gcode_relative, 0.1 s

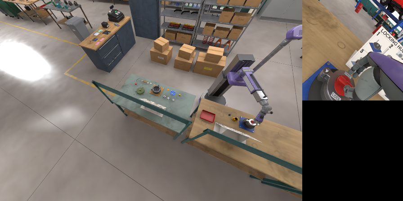R 746 98 164, 0 1 -100, 98 -21 0, 27, tips 15 27 122, 23 69 123, 6 69 123, -8 31 78, -19 32 71. Base. Camera 1361 -1116 1626, -45 -16 -88, -17 98 -9

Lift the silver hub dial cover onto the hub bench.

G91 G1 X-0.4 Y0.1 Z-8.6 A0.0 B0.0 C0.0 S26.0
M100 (thumb) -0.1 1.3 0.0
M100 (middle) 0.0 -2.3 -0.2
